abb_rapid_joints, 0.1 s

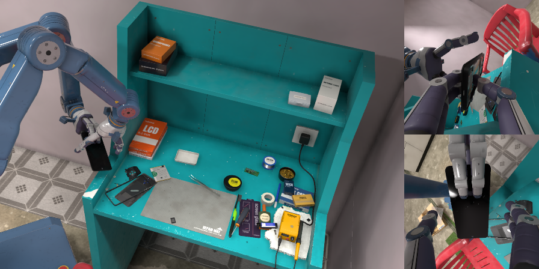R joints 146 -15 108 34 -62 -15, 426 -100 160, -37 25 -90, 93 3 -37, 126, tips 0 -73 146, 12 70 148, -12 70 148. L joints 116 -12 116 103 -95 -158, 423 -54 155, 3 -100 -1, -38 0 -93, 0, tips 0 7 145, 12 -6 146, -12 -6 146. Torso joints 658. Camera 145 -1153 1218, 40 62 -67, 87 -48 8
T_ROB_R: MoveAbsJ [145.6,-15.1,107.8,33.5,-62.0,-15.3], vmax, fine, tool0;
T_ROB_R: g_MoveTo 125.7;
T_ROB_R: Set_thumb [0.0,-72.9,146.5];
T_ROB_R: Set_index [11.5,69.9,147.9];
T_ROB_R: Set_middle [-11.5,69.9,147.9];
T_ROB_L: MoveAbsJ [116.0,-12.4,116.1,102.9,-95.0,-158.4], vmax, fine, tool0;
T_ROB_L: g_MoveTo 0.0;
T_ROB_L: Set_thumb [0.0,7.1,144.5];
T_ROB_L: Set_index [11.5,-6.2,146.1];
T_ROB_L: Set_middle [-11.5,-6.3,146.1];
Set_torso [657.8];

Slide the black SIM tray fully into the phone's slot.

T_ROB_R: g_MoveTo 126.1;
T_ROB_R: Set_thumb [0.0,-75.9,145.5];
T_ROB_R: Set_index [11.5,73.7,146.6];
T_ROB_R: Set_middle [-11.5,73.7,146.6];
T_ROB_L: MoveAbsJ [116.0,-12.4,116.1,102.9,-95.1,-158.4], vmax, fine, tool0;
T_ROB_L: Set_thumb [0.0,-10.9,133.8];
T_ROB_L: Set_index [11.5,8.7,139.0];
T_ROB_L: Set_middle [-11.5,8.7,139.0];
